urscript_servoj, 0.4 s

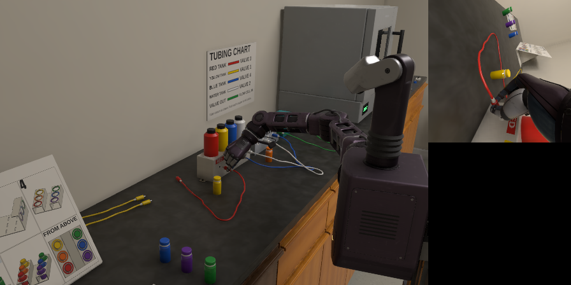R joints 90 79 -99 66 137 -61 -113, 499 -472 57, 46 -11 -88, 24 97 0, 2, tips 13 29 104, 13 51 106, 5 38 54, -8 36 48, -18 35 44. Torso joints 705. Base. Camera 129 819 653, 30 -89 -35, -95 -32 1
servoj([1.5770, 1.3707, -1.7326, 1.1481, 2.3836, -1.0623, -1.9752])
rq_move(248)
set_thumb([0.013, 0.029, 0.104])
set_index([0.013, 0.051, 0.106])
set_middle([0.005, 0.038, 0.054])
set_ring([-0.008, 0.036, 0.048])
set_little([-0.018, 0.035, 0.044])
set_torso([0.705])
set_base([0.000, 0.000, 0.0000])

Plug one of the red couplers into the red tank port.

servoj([1.5652, 1.2913, -1.7222, 1.0041, 2.4100, -1.1623, -2.0379])
rq_move(255)
set_thumb([0.013, 0.036, 0.102])
set_index([0.014, 0.042, 0.104])
set_ring([-0.009, 0.036, 0.047])
set_base([0.000, 0.000, -0.0001])
